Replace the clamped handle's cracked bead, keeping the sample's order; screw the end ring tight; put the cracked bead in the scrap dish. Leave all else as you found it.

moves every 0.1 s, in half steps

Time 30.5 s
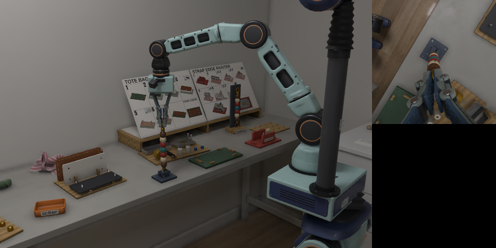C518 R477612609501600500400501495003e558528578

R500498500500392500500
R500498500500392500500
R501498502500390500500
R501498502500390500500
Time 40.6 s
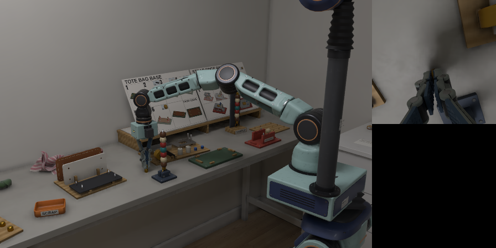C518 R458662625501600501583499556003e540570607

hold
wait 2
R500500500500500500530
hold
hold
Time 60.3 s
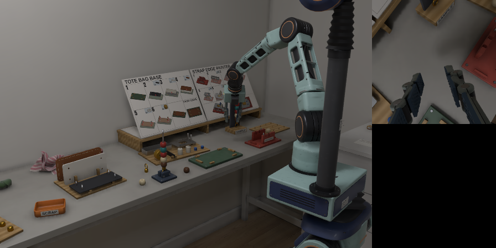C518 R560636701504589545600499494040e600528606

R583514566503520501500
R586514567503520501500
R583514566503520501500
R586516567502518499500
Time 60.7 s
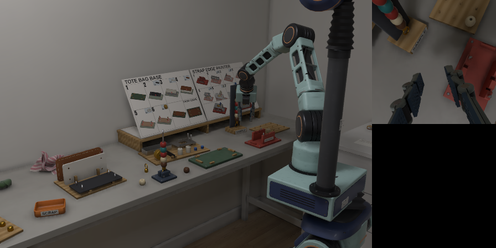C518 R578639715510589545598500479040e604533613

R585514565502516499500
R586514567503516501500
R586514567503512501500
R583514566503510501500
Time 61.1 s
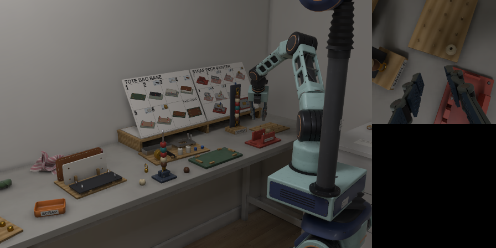C518 R598642729515588545595500469040e610542621

R582514565502508499500
R573520558502504499500
R560526548503502501500
R534532528
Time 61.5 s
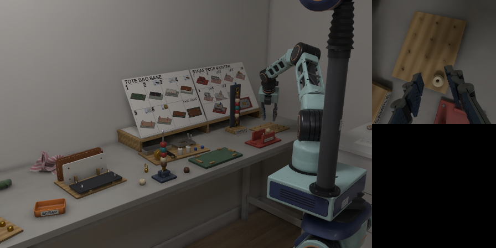C518 R613647740516588544594500466040e617553628

R511534510
R500520500
R499506498
R500500500
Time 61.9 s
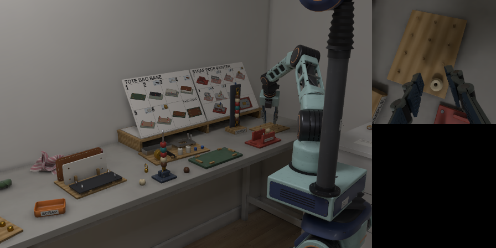C518 R613651741516588545594501466040e617555630

hold
R499504498
R494514494499502498500
R492528491
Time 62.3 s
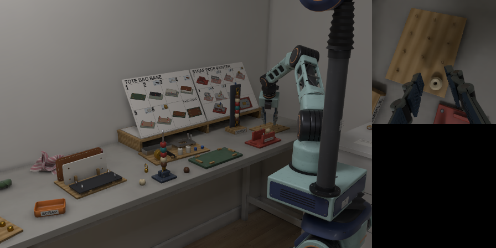C518 R612653740517588545594500465040e616555630

R491540494
R495540496
R499534498
R500526500
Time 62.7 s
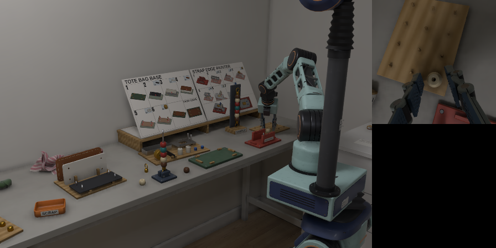C518 R612661739517588544594500465040e615558632

R500514500
hold
hold
R500500500500500500480
hold
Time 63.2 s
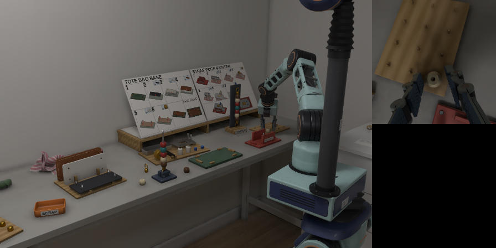C518 R612662739517588545594500465039e614559632

hold
hold
hold
hold
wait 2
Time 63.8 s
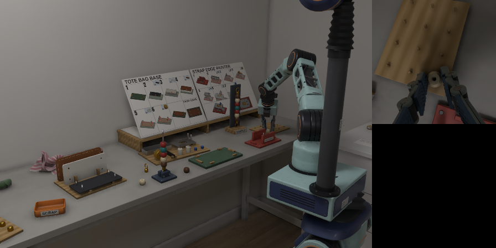C518 R612662739517588545594500465025e614559632

R500478500e509492495
R499456498
R497438495
R489434490
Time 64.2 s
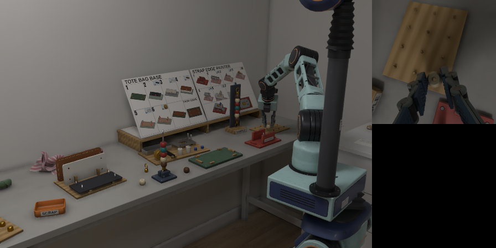C518 R611654739517588545594500465025e616555630

R466442467500496500500
R443456441500492500500
R430468428499490498500
R428474425497488499500
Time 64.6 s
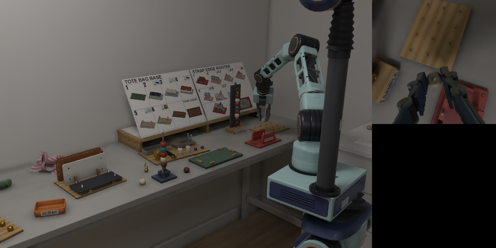C518 R600644728515587546595500470025e612542621

R427476423498484501500
R427476423498480501500
R424478422497478499500
R424478422497476499500
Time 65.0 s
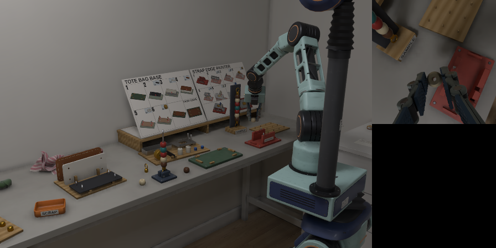C518 R584638712508588548599500484025e608531610

R424478422498476501500
R424476422498476501500
R425478424497476499500
R423478425497476499500
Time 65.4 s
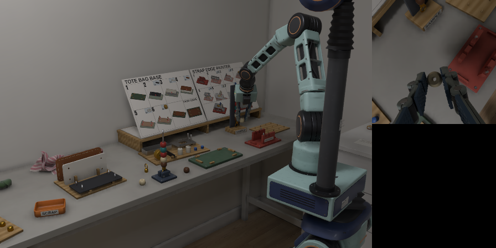C518 R567633695500588548600499502025e605523599

R425476424500476500500
R425476424500476500500
R424478422498476501500
R425478424498478501500e498484466
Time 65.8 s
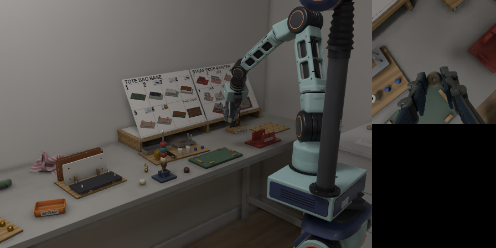C518 R550628679491588547598499520025e602518589

R427476423498478501500
R427476423497476499500
R424478422498476501500
R425478424500476500500
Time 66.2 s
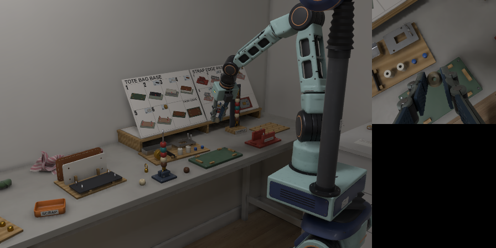C518 R534623662483588545593500536025e601514581

R425478424500476500500
R425476424498476501500
R425478424498476501500
R424476422500476500500
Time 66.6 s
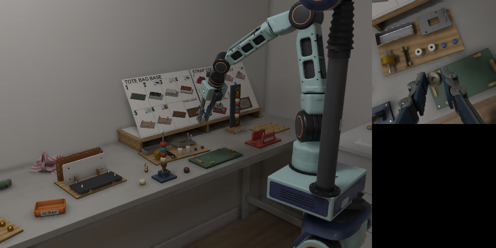C518 R517618646475588541585499552025e598513576

R424476422500476500500
R427478423498476501500
R427478423498478501500
R427478423498480501500
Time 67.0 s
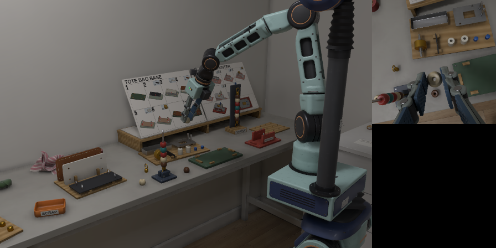C518 R500613629469588536575499566025e595513574

R425476424498484501500
R425476424500488500500
R434482430500490500500
R442488440
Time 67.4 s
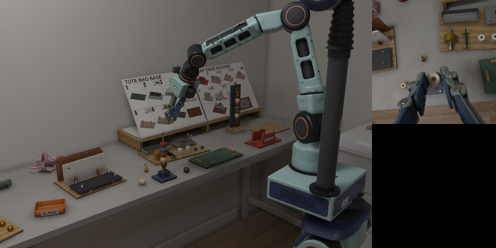C518 R484608613466588533568499573025e589515577

R465506463
R482522483498498501500
R494520494
hold
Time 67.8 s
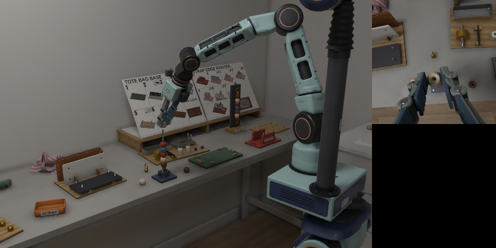C518 R479610608465588532567500574025e585516579

hold
hold
hold
R500504500
R497508499
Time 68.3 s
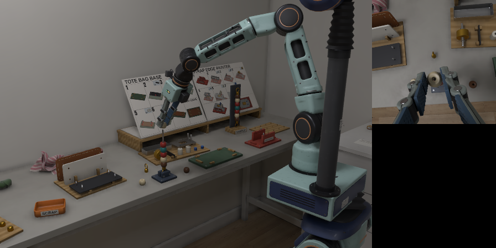C518 R479611608465588532567500574025e585516579

R497510499
R500512500
R500512500
R500510500
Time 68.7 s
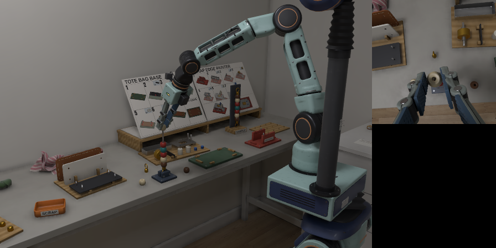C518 R478613608465588532567500574025e584517580

R501512502
R501512502e498504508
R502512499e498504508
R502512499
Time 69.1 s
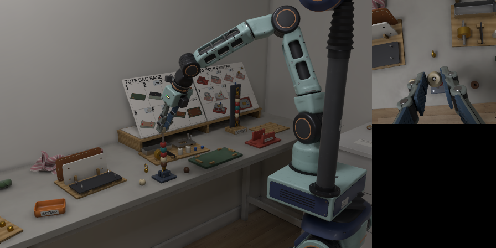C518 R478616608465588532567500574025e583518582

R503512501
R501512502
R503510501
R503512501
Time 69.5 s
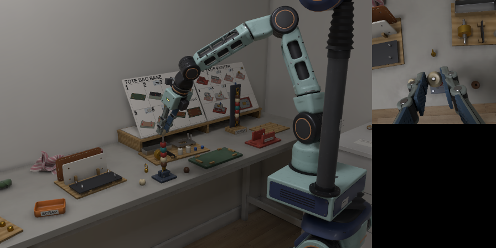C518 R478618608464588532567500575025e582518582

R503510501
R503512501
R503512501
R503512501
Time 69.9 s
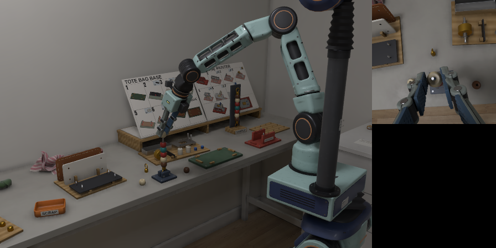C518 R478620608464588532567500575025e581519583

R503512501
R503512501
R503512501
R503512501
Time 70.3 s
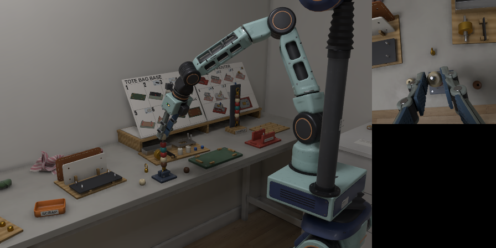C518 R478623608464588532567500575025e580519583

R503512501
R503512501
R503512501
R503510501
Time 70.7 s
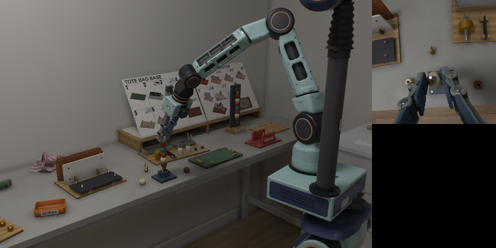C518 R478625608464588532567500575025e579520584

R503506501
hold
hold
R500500500500500500500
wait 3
R500500500500500500515
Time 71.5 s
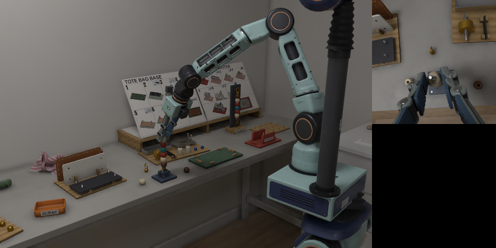C518 R478625608464588532567500575025e579520584

R500500500500500500514
hold
hold
R500492500
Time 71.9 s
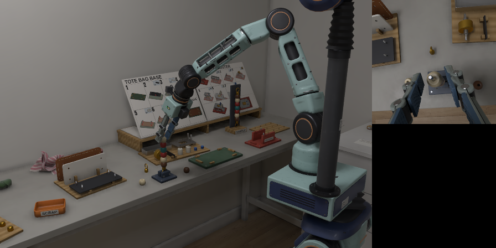C518 R478625608464588532567500575039e579520584

R500474500
R501456502
R500442500
R503436501
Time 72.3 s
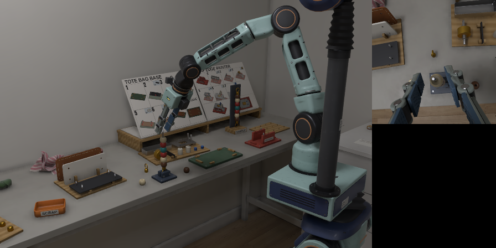C518 R478615608464588532567500575039e583518581

R506434501499502498500
R515448509
R532484522498506497500
R551522534497508495500
